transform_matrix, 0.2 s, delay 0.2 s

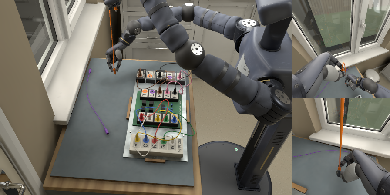R 680 -158 100, -7 52 -85, 100 -1 -9, 0, tips 15 34 124, 17 56 126, 6 43 65, -10 40 58, -21 40 53. L 642 -131 459, 0 -51 -86, -100 1 0, 0, tips 14 -40 125, 15 -61 127, 7 -45 63, -10 -43 56, -22 -42 51. Base. Camera 445 889 977, 5 -70 -71, -100 -8 1
right matrix: 0.055 0.996 -0.069 0.680 0.853 -0.011 0.521 -0.158 0.519 -0.088 -0.850 0.100; gripper: 0.000; thumb: 0.015 0.034 0.124; index: 0.017 0.056 0.126; middle: 0.006 0.043 0.065; ring: -0.010 0.040 0.058; little: -0.021 0.040 0.053
left matrix: -0.008 -1.000 -0.004 0.642 -0.860 0.009 -0.510 -0.131 0.510 -0.001 -0.860 0.459; gripper: 0.000; thumb: 0.014 -0.040 0.125; index: 0.015 -0.061 0.127; middle: 0.007 -0.045 0.063; ring: -0.010 -0.043 0.056; little: -0.022 -0.042 0.051
base: 0.000 0.000 0.000

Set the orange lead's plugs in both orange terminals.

right matrix: 0.055 0.996 -0.069 0.680 0.853 -0.011 0.521 -0.160 0.519 -0.088 -0.851 0.106; thumb: 0.018 0.054 0.117; index: 0.020 0.036 0.117; middle: 0.006 0.044 0.063; ring: -0.011 0.042 0.057; little: -0.021 0.040 0.052
left thumb: 0.016 -0.053 0.120; index: 0.018 -0.048 0.123; middle: 0.007 -0.045 0.064
